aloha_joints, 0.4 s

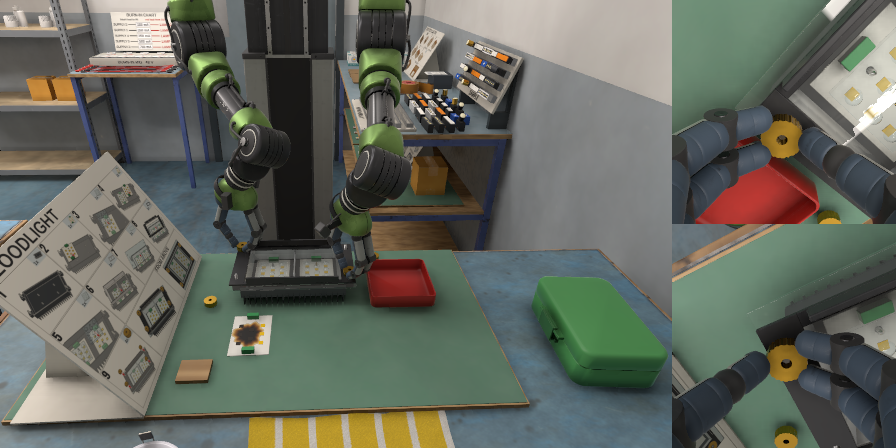R joints -31 5 68 -25 -104 -39, 388 -92 845, 1 0 -100, 33 94 0, 15, tips 0 -17 145, 12 15 145, -12 15 146. L joints -5 19 48 26 -97 39, 485 134 845, 1 0 -100, -79 -61 -1, 15, tips 0 17 145, 12 -15 146, -12 -15 145. Torso joints 837. Base. Camera 1183 70 1347, -87 4 -50, 5 100 1
[-0.096, 0.330, 0.845, 0.456, -1.695, 0.682, 0.12, 0.000, 0.017, 0.145, 0.012, -0.015, 0.146, -0.012, -0.015, 0.145, -0.538, 0.079, 1.186, -0.443, -1.807, -0.680, 0.12, 0.000, -0.017, 0.145, 0.012, 0.015, 0.145, -0.012, 0.015, 0.146, 0.837, 0.000, 0.000, 0.000]

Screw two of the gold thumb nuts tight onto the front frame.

[-0.239, 0.423, 0.703, -0.109, -1.805, -0.152, 0.00, 0.000, 0.002, 0.139, 0.012, -0.005, 0.142, -0.012, -0.006, 0.142, -0.368, 0.136, 1.118, 0.121, -1.940, 0.185, 0.00, 0.000, -0.003, 0.139, 0.012, 0.007, 0.143, -0.012, 0.005, 0.142, 0.837, 0.000, 0.000, 0.000]
